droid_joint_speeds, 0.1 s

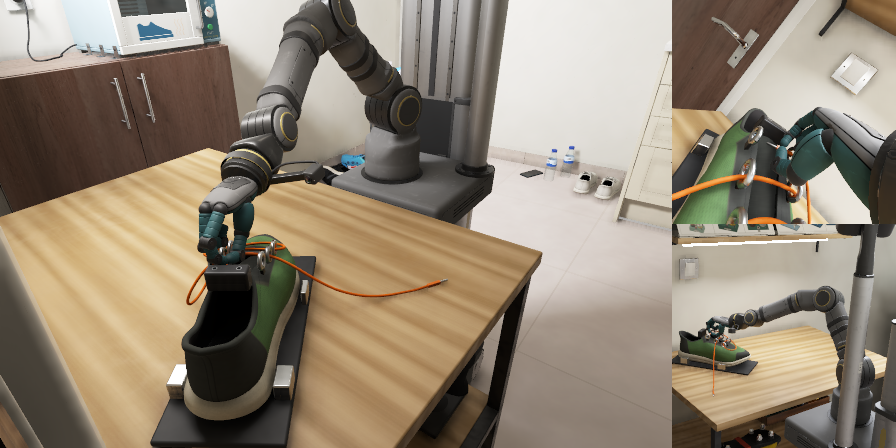R joints 16 37 36 89 -6 -8 -9, 672 175 918, 46 29 -84, 82 23 53, 0, tips 15 32 89, 16 47 91, 6 37 55. Torso joints 424. Base. Camera 893 537 1193, -66 -57 -48, -64 77 -4

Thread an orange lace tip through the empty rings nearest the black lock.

[0.22, 0.13, 0.29, -0.05, -0.16, 0.09, 0.01, 1.00, 0.000, 0.000, 0.000, 0.000, 0.000, 0.000, 0.000, 0.000, 0.000, 0.000, 0.000, 0.000, 0.00]
